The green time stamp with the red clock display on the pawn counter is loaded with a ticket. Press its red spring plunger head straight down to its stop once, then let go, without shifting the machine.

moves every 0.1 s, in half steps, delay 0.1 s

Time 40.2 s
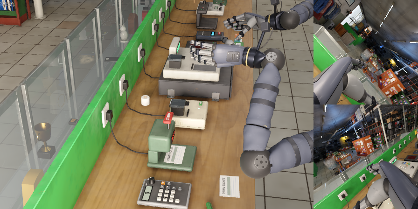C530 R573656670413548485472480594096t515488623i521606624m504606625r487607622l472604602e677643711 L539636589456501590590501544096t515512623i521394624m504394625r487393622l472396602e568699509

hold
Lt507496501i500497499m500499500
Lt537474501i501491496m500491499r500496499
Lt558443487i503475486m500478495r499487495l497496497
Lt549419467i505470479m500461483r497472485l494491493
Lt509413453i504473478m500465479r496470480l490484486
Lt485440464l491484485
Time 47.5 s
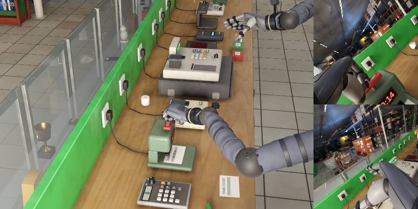C530 R572656670413548485472480594096t515488623i521606624m504606625r487607622l472604602e677643711 L507737636454581536565558450000t522456581i517453624m506457574r490460566l478462560e568711529

L504438493
L512430482
L521432463i500498501e491456459
L533440446e497464441
L542454433e504476431
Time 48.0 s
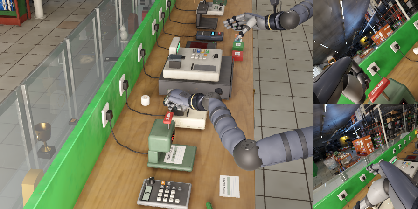C530 R572656671414548485472480594096t515488623i521606624m504606625r487607622l472604602e677643711 L511720630454582535565558450000t522456581i518454624m506457574r490460566l478462560e566701520

L545466428
L539478438
L531488453
L519496470
hold
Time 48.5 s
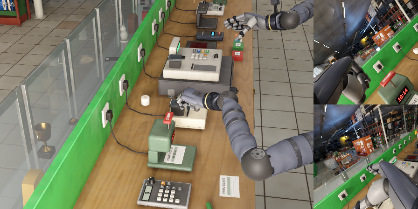C530 R573656670414548485472480594096t515488623i521606624m504606625r487607622l472604602e677643711 L521713614454581535565558450000t522456581i518453624m506457574r490460566l478462560e569699504

hold
R500500500
hold
hold
hold
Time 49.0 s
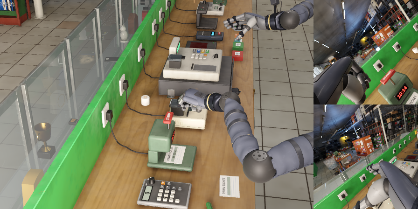C530 R573656670414548485472480594096t515488623i521606624m504606625r487607622l472604602e677643711 L522713614454582535565558450000t522456581i518453624m506457574r490460566l478462560e569699504

hold
hold
hold
hold
hold
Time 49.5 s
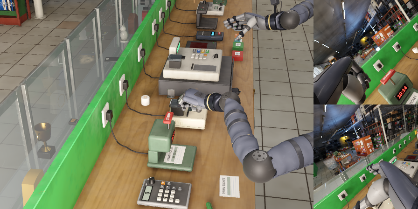C530 R573656670414548485472480594096t515488623i521606624m504606625r487607622l472604602e677643711 L522713614454582535565558450000t522456581i518453624m506457574r490460566l478462560e569699504

done
